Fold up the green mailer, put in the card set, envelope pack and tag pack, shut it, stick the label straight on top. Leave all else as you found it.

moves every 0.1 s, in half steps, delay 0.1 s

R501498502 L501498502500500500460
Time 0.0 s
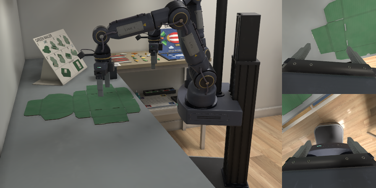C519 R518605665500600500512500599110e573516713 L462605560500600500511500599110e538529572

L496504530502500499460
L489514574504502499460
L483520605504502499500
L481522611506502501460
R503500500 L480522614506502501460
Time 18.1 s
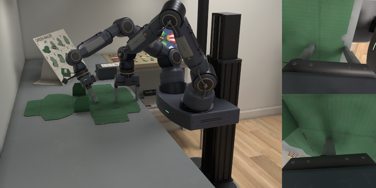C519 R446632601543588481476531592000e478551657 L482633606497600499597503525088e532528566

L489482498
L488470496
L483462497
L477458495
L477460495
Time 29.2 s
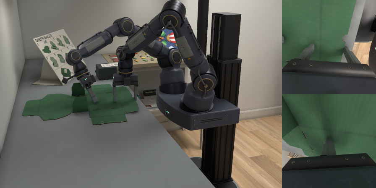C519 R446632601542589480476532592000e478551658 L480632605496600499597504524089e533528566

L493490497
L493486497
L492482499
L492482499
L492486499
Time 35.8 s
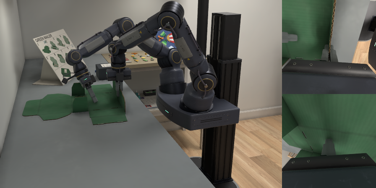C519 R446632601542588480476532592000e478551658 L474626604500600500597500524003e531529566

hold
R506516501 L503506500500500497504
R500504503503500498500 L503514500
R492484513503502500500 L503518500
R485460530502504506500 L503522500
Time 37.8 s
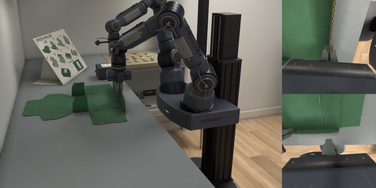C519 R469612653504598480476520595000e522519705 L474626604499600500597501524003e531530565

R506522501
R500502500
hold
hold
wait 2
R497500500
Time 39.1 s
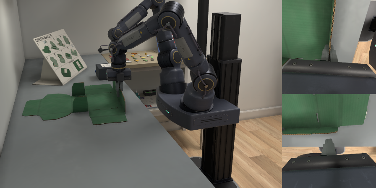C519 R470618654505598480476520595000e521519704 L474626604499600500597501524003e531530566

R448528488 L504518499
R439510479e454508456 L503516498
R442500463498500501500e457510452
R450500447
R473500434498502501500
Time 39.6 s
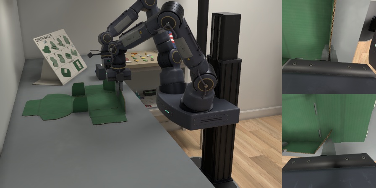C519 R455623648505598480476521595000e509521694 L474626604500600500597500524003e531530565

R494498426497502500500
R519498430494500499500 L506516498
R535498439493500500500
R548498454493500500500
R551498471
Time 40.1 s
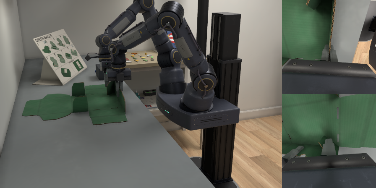C519 R458623630506597476477524594000e505523685 L474626604499600500597501524003e531529566

R541500488497500500500
R527500496
R513500498
R506496498
R491480501
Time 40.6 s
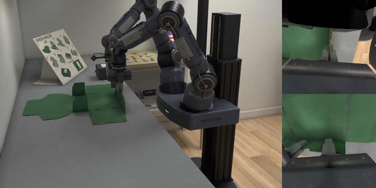C519 R464623628505597475477526594000e508521686 L474626604499600500597501523003e531529565

R472460505500498497540
R455438512503492500540
R447428515504480502540
R448448513503462505540
R449480504503448505540
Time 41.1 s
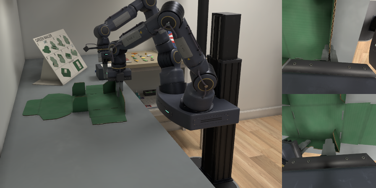C519 R455609630507597477468524592002e508521688 L474626604499600500597501523003e531529565

R449500497505440507540
R451504496505438507540
R451504496505438507539
R451504496502440506500
R451504496502440506500
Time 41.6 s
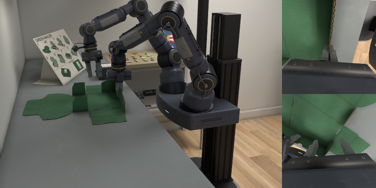C519 R441609629512598486423518561074e496528681 L474626604499600500597501523003e531529565

R452504497505438507500
R452504495505440507500
R449504494503438508500
R449506497503438508500
R451508496503440508500
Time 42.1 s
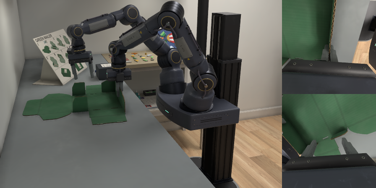C519 R427610628512599496401512510077e485537675 L474626604499600500597501523003e531529565

R458526496503450505500
R466544497502462503500
R479534498501480502500
R493512500500494503500
hold
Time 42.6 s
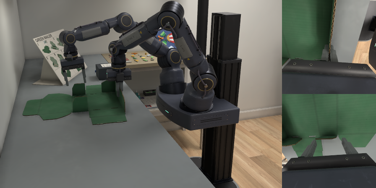C519 R418617628509600502403509476077e477546670 L474626604499600500597500523003e531529565

hold
R502498499500500500500
hold
R507510500
R516528506500502500500
R520530508
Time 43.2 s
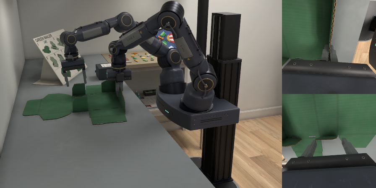C519 R419619628509600502403509476077e477546670 L474626604499600500597501523003e531529565

R515516504
R517498503
R526484506
R533474509
R539474510498500501500
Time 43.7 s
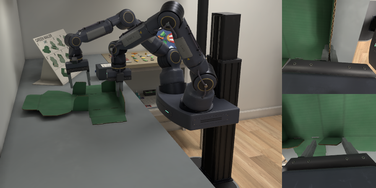C519 R424620629508600502403508477078e480542673 L474626604500600500597500523003e531529565

R540476508500500503500
R544478510 L502514499500496500500
R544482510
R547488511499500498500
R550496511500500500500e533474516
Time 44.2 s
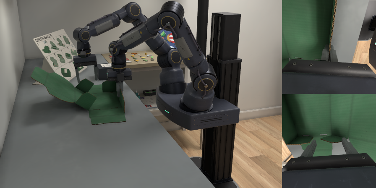C519 R433614632505600501403505477078e487534678 L474626604500600500597500522003e531529565

R550502511
R549510514502500499500
R548516515
R544520513500500497500
R538524512
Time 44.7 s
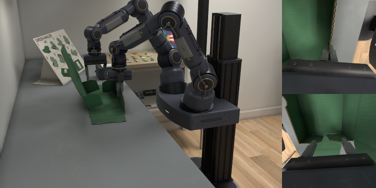C519 R444614635502600500403502477077e496528684 L474626604499600500597501522003e531529565

R527524510
R513522508
R503520508
R500522507502502496500
hold
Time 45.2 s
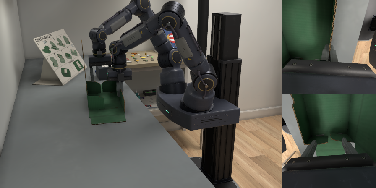C519 R449616636501600499403501477076e499526686 L474626604499600500597501522003e531529565

hold
R500524507 L500508497
R502524506 L502500499500496497519
hold
R503524505
hold
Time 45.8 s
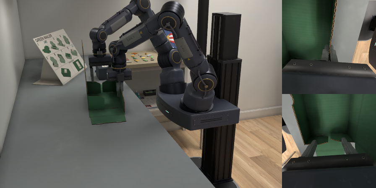C519 R449616636501600499403500477076e499526686 L474626604500600500597500523004e531530565

hold
L500498500500498500500
R501524504 L500490500
L498450501
L502412499500496500494
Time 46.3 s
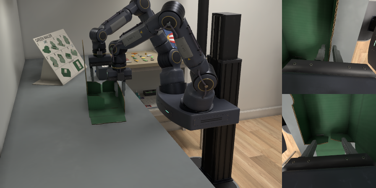C519 R449616636501600500403501477076e499526686 L475624604500600500597500524022e532529565

L511414485504476499500
L522442469506454498500
L529470458509438499494
L531484454510432497500
L530494452509430496497
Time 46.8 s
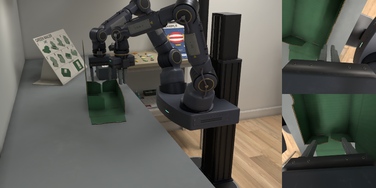C519 R449616636501600500403501477076e499526686 L480608595499600507579496562010e548523562

L527496454509432496500
L525500455511430495497
L520504456510432493500
L516510457510434493500
L513516456509432491500
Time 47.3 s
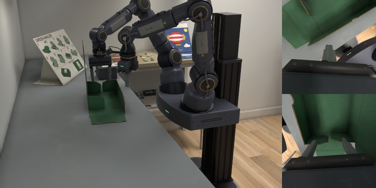C519 R449616636501600500403501477076e499526686 L486608584498599514532487594000e558522561

L509522457510432490500
L507534461510438490500
L500554473505456494500
L492564486503480498500
L471548486502494499500
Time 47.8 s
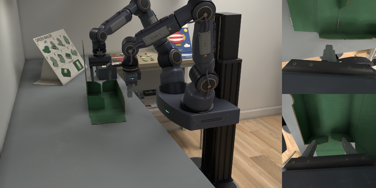C519 R449616636501600500403501477076e499526686 L487618575496598520481479596000e559522559

L448524483
L432508494
L428502512498500501500
L434500535
L445498554501500502500
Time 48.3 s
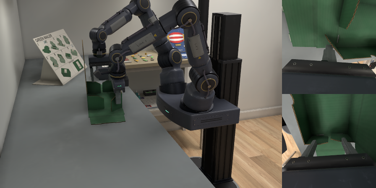C519 R449616636501600500403501478076e499526686 L473623574496598521480479596000e544527558

L467498567504500502500
L487498575507500503500
L512498572507500503500
L531500564
L533500543503500500500
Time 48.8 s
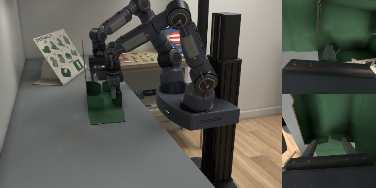C519 R449616636501600500403501478076e499526686 L469623592495597524480475595000e537528562

L526498523
L517500510
L507498503
L494486495
L481468484
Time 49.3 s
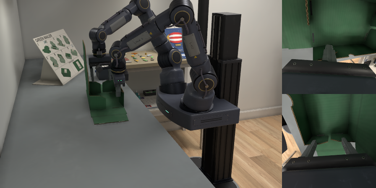C519 R449616636502600500403502477076e499526686 L473622596494597525480474595000e541526563

L473440465497500500500
L473424448494500499500
L485442420490500497500
L501476397485500496500
L510498383483500497500
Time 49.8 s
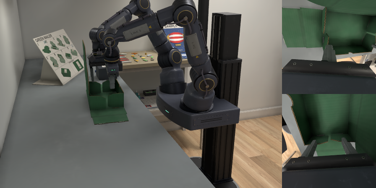C519 R449616636502600500403502477076e499526686 L468608582496598520480479596000e543525562

L512508379483500497500
L513524383483500497500
L512538391485500496500
L509554398488500496500
L506564405489500498500
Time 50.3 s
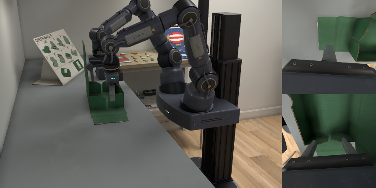C519 R449616636502600500403501477076e499526686 L471614551499600507480493598000e544527557

L505572435492500499500
L504570468e477522477
L502546489
hold
hold
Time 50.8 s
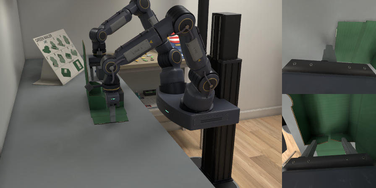C519 R449616636501600500403501477076e499526686 L472630538500600502479498598000e538532552

L500498503
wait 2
L498498504
hold
L497500502
L498500501
hold
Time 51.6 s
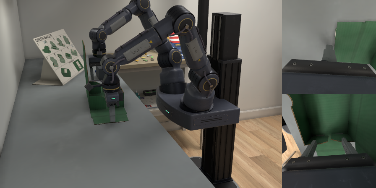C519 R449616636501600500403501477076e499526686 L471630539500600502479498598000e538532552

hold
L510512507500498500500
L519524513500494500500
L513522515
L503510515
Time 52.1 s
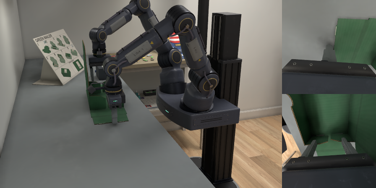C519 R449616636501600500403501477076e499526686 L474633540500600502477498597000e539532552

L499504516
L497502517
L496498515500500500500
L498492514
L496488512
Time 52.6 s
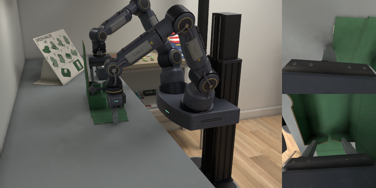C519 R449616636501600500403501477076e499526686 L474633542500600501476499597000e538532553

L495484513
L494472519507502503500
L493460525510500503500
L492456530512500504500
L489460537512502504500
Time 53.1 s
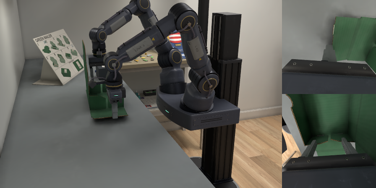C519 R449616636501600500403501477076e499526686 L473625544499600505476495597000e542529554

L488466542511502502500
L489476537
L500500497503500500500
L510520459497500500500
L509518457
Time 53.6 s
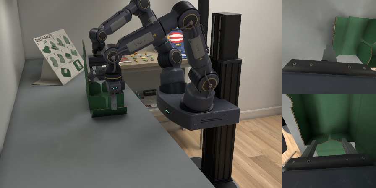C519 R449616636502600500403502478076e499526686 L473621546498600508477492597000e543529554

L503504483
hold
hold
hold
L501536494496500501500
L501568492492500499500
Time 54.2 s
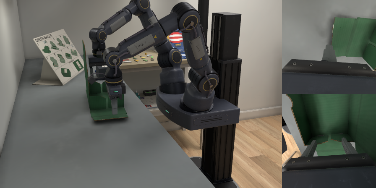C519 R449616636502600500403502478076e499526686 L474623542498600507477493597000e543529553

L500556503496500498500
L496522515506500501500
L496500522529500506500
L496488522551500513500
L496478522560500516500
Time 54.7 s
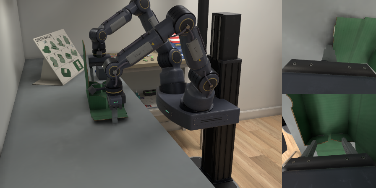C519 R449616636502600500403502477076e499526686 L473633543497599512477487596000e540533550

L493472525559500515508
L490462534551502513500
L486450542540502511533
L484442543
L484438540502500499533
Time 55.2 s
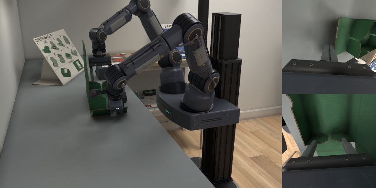C519 R449616636502600500403502477076e499526686 L471624550486581557482442579010e544538539

L483440546493500497500
L485446552490498497500
L485460559490500497500
L485470565492500499500
L482484572494500499500
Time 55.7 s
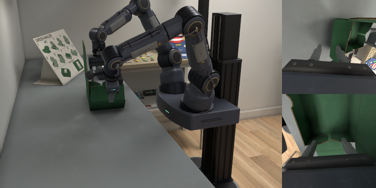C519 R449616636502600500403502478076e499526686 L467610562487583554481444581043e546532546

L481496574
L478510572
L476522566496500501500
L478534552483498500500
L485544538468496500500
